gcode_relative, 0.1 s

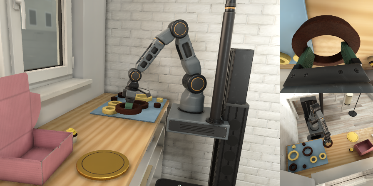R 410 127 102, 13 2 -99, -24 97 -1, 76. Base. Camera 85 1306 475, 21 -95 -23, -97 -23 5

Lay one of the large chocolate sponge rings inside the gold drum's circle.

G91 G1 X-2.6 Y23.9 Z0.9 A0.1 B0.1 C2.7 S77.0
